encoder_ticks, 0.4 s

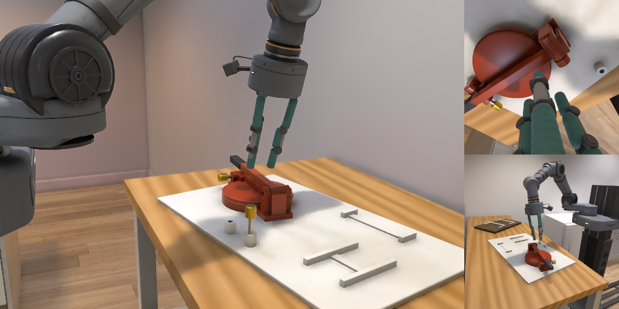R joints 31 -53 40 83 -3 69 -7, 557 144 120, -11 20 -97, 2 -98 -21, 36. Torso joints 793. Base. Camera 183 -650 353, 36 90 -25, 93 -37 0
2396,1444,2507,2993,2009,2834,1971,36,793,0,0,2048

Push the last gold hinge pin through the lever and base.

2472,1530,2531,3025,2134,2939,2007,36,793,0,0,2048
